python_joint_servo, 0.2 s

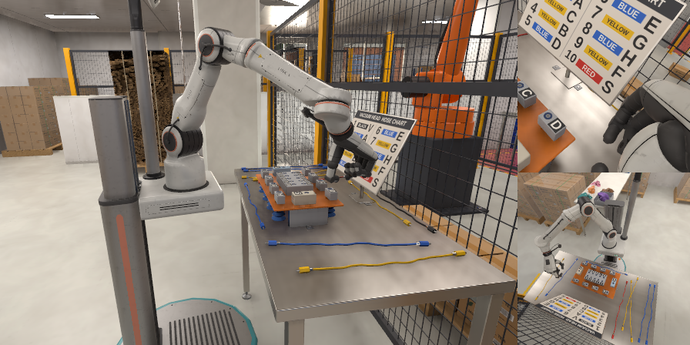R joints 52 26 93 -116 -74 119, 522 -340 1063, -6 22 -97, 97 22 -1, 16, tips 24 40 155, 24 93 157, 9 62 105, -14 57 94, -30 56 85. Torso joints 588. Base. Camera 0 -1152 1368, 28 92 -28, 96 -30 -1
arm.servo_j([0.902, 0.452, 1.627, -2.020, -1.289, 2.077])
arm.gripper.move(0.016)
arm.move_thumb(0.024, 0.040, 0.155)
arm.move_index(0.024, 0.093, 0.157)
arm.move_middle(0.009, 0.062, 0.105)
arm.move_ring(-0.014, 0.057, 0.094)
arm.move_little(-0.030, 0.056, 0.085)
torso.move(0.588)
base.move(0.000, 0.000, 0.000)

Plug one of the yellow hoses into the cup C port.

arm.servo_j([0.840, 0.538, 1.532, -2.033, -1.162, 2.110])
arm.move_middle(0.009, 0.061, 0.105)
